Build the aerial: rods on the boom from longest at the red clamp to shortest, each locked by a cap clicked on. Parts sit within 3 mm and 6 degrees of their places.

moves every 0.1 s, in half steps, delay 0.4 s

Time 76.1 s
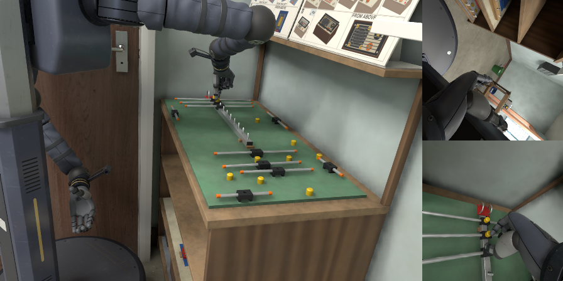C523 R515590574501600503527497596009t515528624i516561624m506543573r490541565l479539559e532516477 L417651458507452412453421539096t515512623i521394624m504394625r487393622l472396602e357590516

R498542489t500494500i499516503
R500520490i499519503
R500494490i499520503
R503482490i499518502
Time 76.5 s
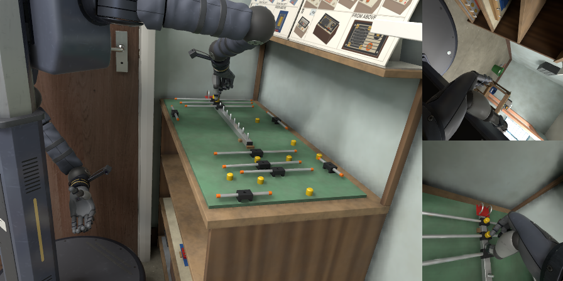C523 R515590574501600504527495596009t515528624i516561623m506544574r490540566l479539559e532516477 L417651458507452412453421539096t515512623i521394624m504394625r487393622l472396602e357590516

R506476482497498500500t500499500i499508501
R511480451500492500500i500494500
R521488424500488500500i501490499e515478425
R527496408499486502500
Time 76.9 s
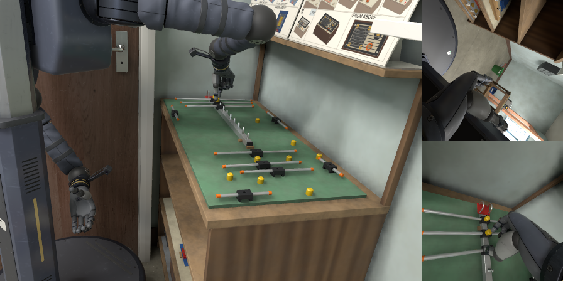C523 R515588572500600501527499596025t515522624i515582626m506544574r490540566l479539559e533514475 L418651459507452413453421540096t515512623i521394624m504394625r487393622l472396602e357590516

R527498404499486502500
R526500403500486500500
R525500404498486499500
R525500404498486499500
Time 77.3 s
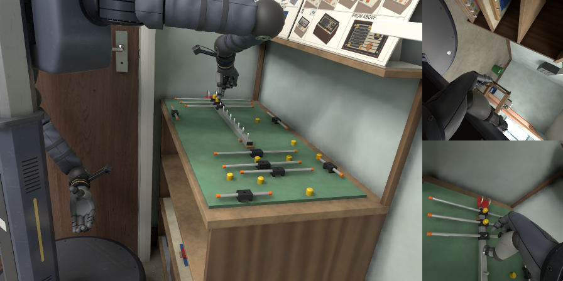C523 R520585555500600501518499598022t515522624i516573625m506544574r490540566l479539559e535510460 L418651459507452413453421540096t515512623i521394624m504394625r487393622l472396602e357590516

R526500403499484502500
R527500404499484502500
R527500404500486500500
R525502404500486500500
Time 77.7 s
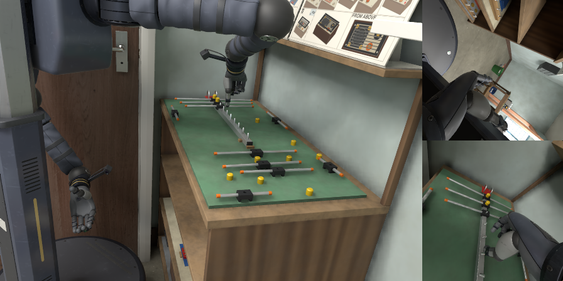C523 R525585534500600500508500600022t515522624i516573625m506544574r490540566l479539559e533509438 L418651459507452413453421540096t515512623i521394624m504394625r487393622l472396602e357590516

R525500404500484500500
R527500404500484500500
R527502404497484500500
R527500404497484500500
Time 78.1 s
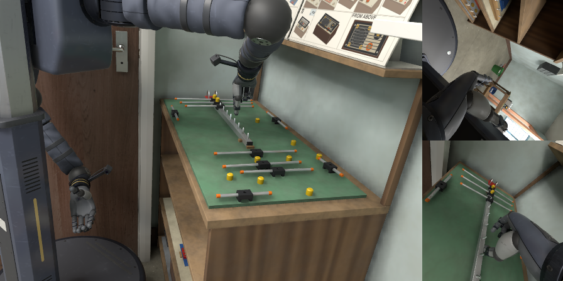C523 R530585516500600501498499600022t515522624i516573625m506544574r490540566l479539559e526509417 L418651459507452413453421540096t515512623i521394624m504394625r487393622l472396602e357590516

R527500404500484500500e448512443
R526502405500484500500
R525504407500486500500
R522516422498488499500
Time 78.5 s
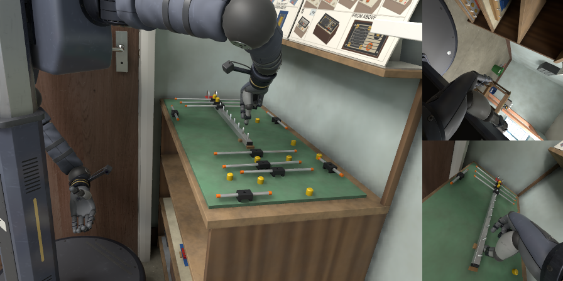C523 R536585494500600500487500599022t515522624i516573625m506544574r490540566l479539559e516510401 L418651459507452413453421540096t515512623i521394624m504394625r487393622l472396602e357590516

R517528443498490499500
R511532468
R504526488
R500514500
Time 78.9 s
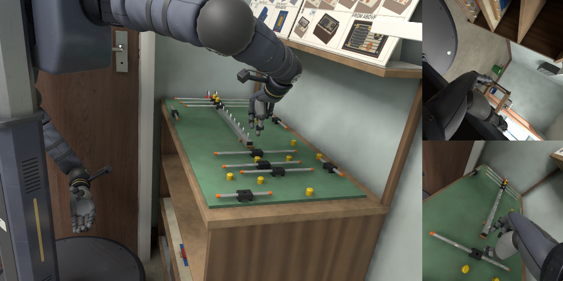C523 R541587475500600501477499597022t515522624i516573625m506544574r490540566l479539559e506512392 L418651458507452412453421540096t515512623i521394624m504394625r487393622l472396602e357590516

hold
hold
R500500500
R500504500t500503500i500497500
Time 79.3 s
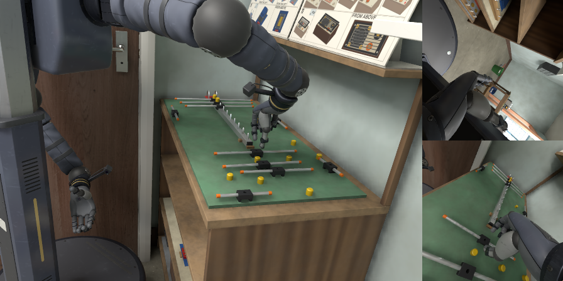C523 R543592471500600500474500597022t515522624i516573625m506544574r490540566l479539559e506512392 L418651459507452413453421540096t515512623i521394624m504394625r487393622l472396602e357590516

R498518499
R498532499t500503500i500496500
R498532499t499504500i499496500
R499524502i499496500
R500512500t500504500i500496500
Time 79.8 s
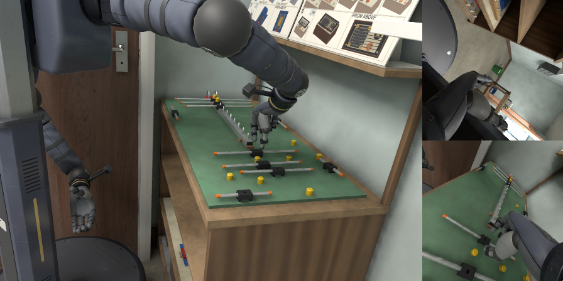C523 R543594470500600500475500597019t515523624i516571625m506544574r490540566l479539559e507512393 L418651459507452413453421540096t515512623i521394624m504394625r487393622l472396602e357590516

Rt500504500i500496500
Rt500504500i500496500
R499496502t500504500i500496500
R499484502t500502499i500497499
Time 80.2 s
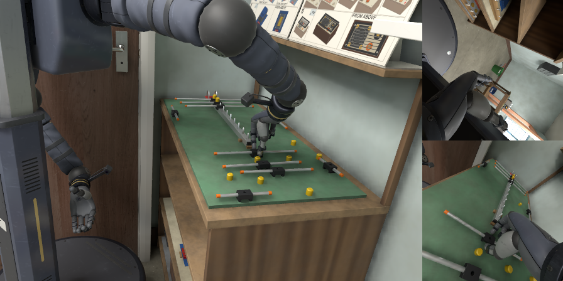C523 R542599470500600500475500597013t515527624i515566625m506544574r490540566l479539559e509512394 L418651459507452413453421540096t515512623i521394624m504394625r487393622l472396602e357590516

R499468502t501508497i501491497m500500498r500500498l500501499
R495448514t501514495i502486495m500500497r500500497l501500497
R490436535t502516495i503485495m500500497r500500497l501501497e495504496
R484450563m500500497r500500497
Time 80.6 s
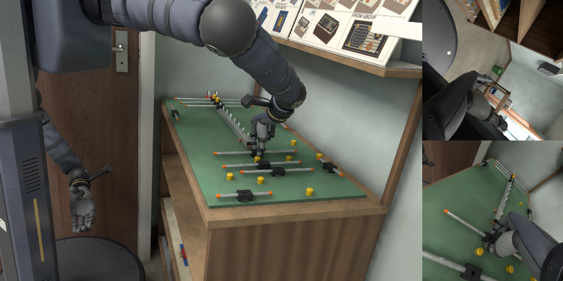C523 R542598471500600500475500597009t515530625i515564626m506544574r490540566l479539559e508512394 L418651459507452413453421540096t515512623i521394624m504394625r487393622l472396602e357590516

R480474586m500500497r500500497l500500498
R475492596m500500497r500500497l500500498
R474498597m500500497r500500497l500500498
R475498596
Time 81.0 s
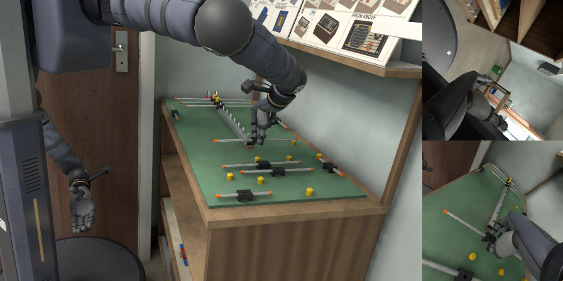C523 R541587476500600500475500597007t515531624i516563625m506544571r490540563l479540556e508512394 L418651458507452413453421540096t515512623i521394624m504394625r487393622l472396602e357590516

R475498596m500500497r500501497l500501498
R475500596
R477500597m500500497l500501498
R475500596
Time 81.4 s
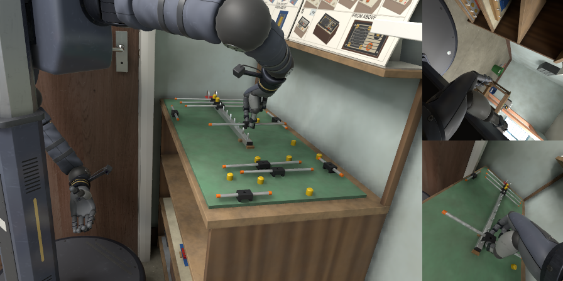C523 R535585499500600500475500597007t515531624i516563625m506544567r490540559l479540554e520510406 L418651459507452413453421540096t515512623i521394624m504394625r487393622l472396602e357590516

R475500596m500501498r499501499l500501499e536490587
R475498596e528488592
R475498596e521488597
R475500596r500502499
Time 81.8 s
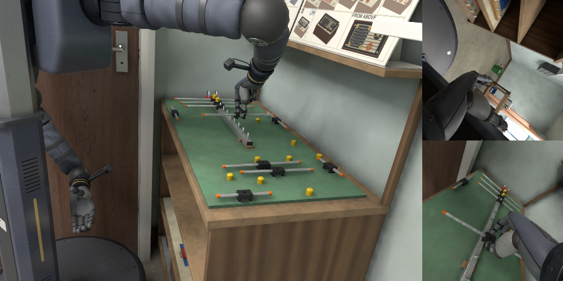C523 R531585517500600500475500597007t515531624i516563625m507544564r490541557l478541552e529509424 L418651459507452413453421540096t515512623i521394624m504394625r487393622l472396602e357590516

R477500594
R478506585
R482512573
R488516543502502501500
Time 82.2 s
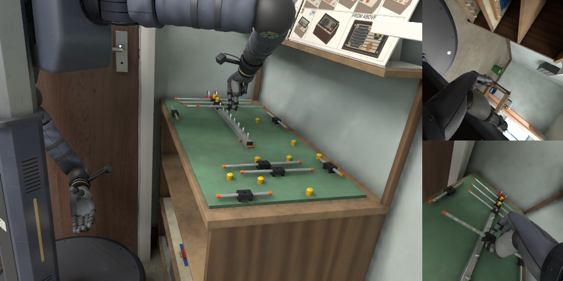C523 R525585541500600500475500597008t515531624i516563625m507545563r490542556l478542551e535506445 L418651459507452413453421540096t515512623i521394624m504394625r487393622l472396602e357590517

R496518516
R500512503
R500504500501500498500
R500500500
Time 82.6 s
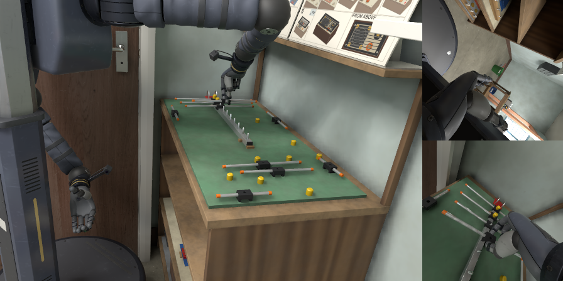C523 R521588556499600500475500597008t515531624i516563625m507545563r490543556l478542551e535508461 L418651459507452413453421540096t515512623i521394624m504394625r487393622l472396602e357590516

hold
Rt503514496i501486495
R500502497502504501500
R501504496503506502500e502494494
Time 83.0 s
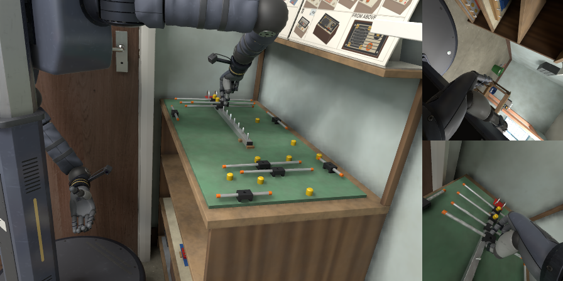C523 R521589557500600500475500597008t515531624i516563625m507545563r490543556l478542551e535509462 L418651459507452413453421540096t515512623i521394624m504394625r487393622l472396602e357590516

R501506496503504500500
R501508498
R500510500
R502510501
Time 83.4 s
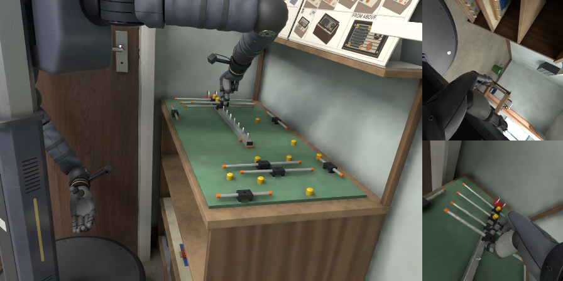C523 R521590556499600501478498597008t516531624i515562625m507545563r490543556l478542551e535508461 L418651459507452413453421540096t515512623i521394624m504394625r487393622l472396602e357590516

R500510500
R498510499
R500510500
R500510500
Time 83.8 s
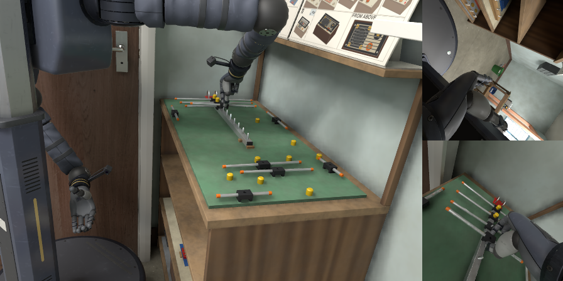C523 R521592556500600502478498598008t517531624i515562625m507545563r490543556l478542551e535508462 L418651459507452413453421540096t515512623i521394624m504394625r487393622l472396602e357590516

R500508500t500515496
R500508500
R500510500
R500510500
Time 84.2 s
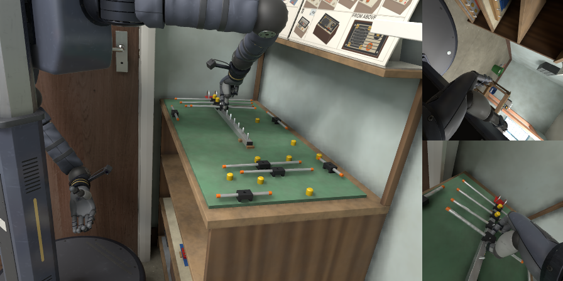C523 R521594556500600502478498598008t517531624i515562625m507545563r490543556l478542551e535510462 L418651459507452413453421540096t515512623i521394624m504394625r487393622l472396602e357590516

hold
hold
R500502500t500507498i501493498
R500500500t500499500i500499500
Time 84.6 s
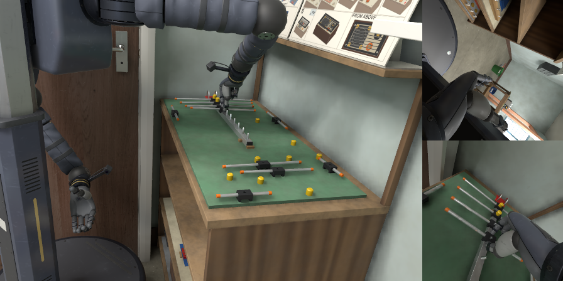C523 R521596556500600502478498598008t516531624i515563625m507545563r490543556l478542551e535511463 L418651459507452413453421540096t515512623i521394624m504394625r487393622l472396602e357590516

Rt500498500i500501500
R500498500t500497500i500502500
R500494500
R500488500i500501500
